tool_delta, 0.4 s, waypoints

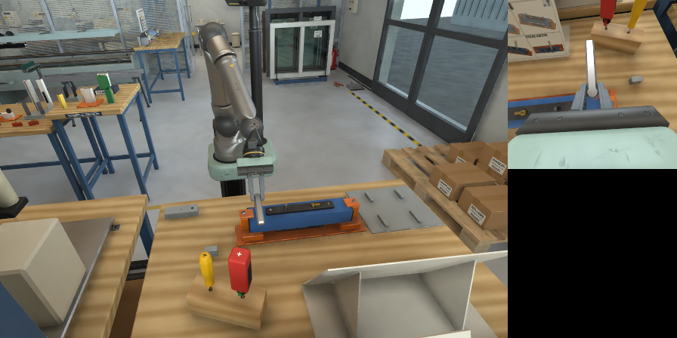R -9 549 689, 5 71 -70, -100 -1 -9, 20. Base. Camera 716, -2 54 84, 100 4 0

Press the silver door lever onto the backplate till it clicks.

R487415486503500497480
